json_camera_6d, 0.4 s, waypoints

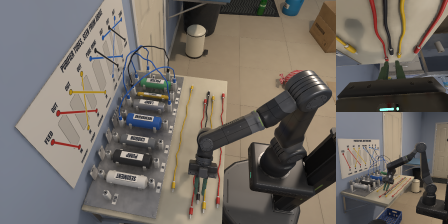R 128 322 940, -11 98 15, 99 13 -10, 18. Base. Camera 999, 0 -61 -79
{"arm": {"position": [0.128, 0.322, 0.940], "rotation": [0.115, -0.138, 0.984, 0.987, 0.125, -0.098], "gripper": 0.018}, "base": [0.000, 0.000, 0.000]}

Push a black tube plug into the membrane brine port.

{"arm": {"position": [0.132, 0.347, 0.970], "rotation": [0.111, -0.144, 0.983, 0.989, 0.109, -0.096], "gripper": 0.018}, "base": [0.000, 0.000, 0.000]}
